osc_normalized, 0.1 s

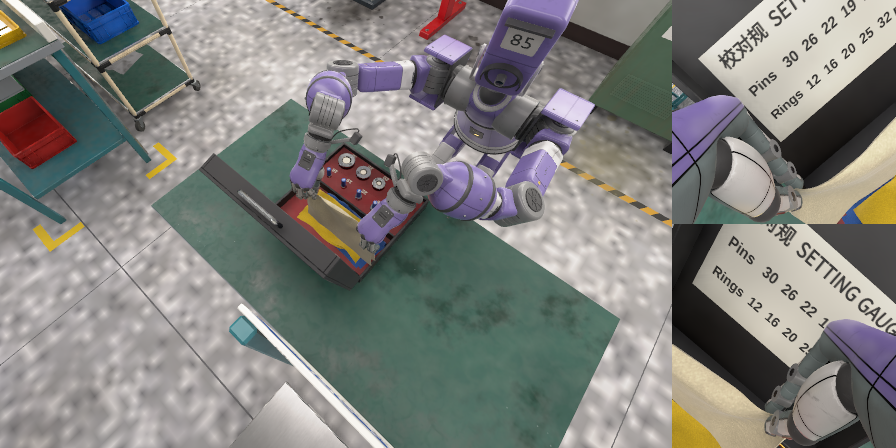R 672 -197 193, 0 -1 -100, 99 14 0, 0, tips 16 36 125, 22 48 125, 4 50 125, -12 47 121. L 675 -1 194, 0 0 -100, -99 17 0, 0, tips 15 -37 125, 23 -48 125, 5 -48 124, -13 -47 121. Base. Camera 971 151 919, -34 -30 -89, -65 76 -1

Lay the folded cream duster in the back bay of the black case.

[0.006, -0.069, -0.006, 0.000, 0.000, 0.000, 1.00, 0.000, 0.000, 0.000, 0.000, 0.000, 0.000, 0.000, 0.000, 0.000, 0.000, 0.000, 0.000, 0.005, -0.068, -0.006, 0.000, 0.000, 0.000, 1.00, 0.000, 0.000, 0.000, 0.000, 0.000, 0.000, 0.000, 0.000, 0.000, 0.000, 0.000, 0.000, 0.000, 0.000, 0.000]
